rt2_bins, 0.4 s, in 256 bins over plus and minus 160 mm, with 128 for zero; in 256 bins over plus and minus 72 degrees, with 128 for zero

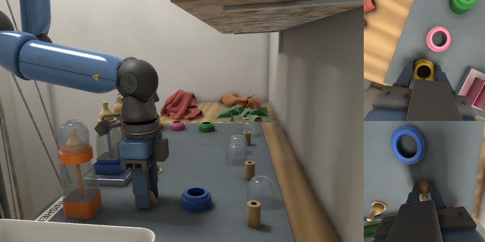R 527 -247 26, 0 0 -100, -7 -100 0, 31. L 407 293 29, 33 8 -94, 22 -98 0, 55. Base. Camera 700 -764 306, -18 95 -24, 98 17 -5

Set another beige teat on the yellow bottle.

0 128 129 139 128 128 128 176 128 128 128 128 128 128 114 128 128 128
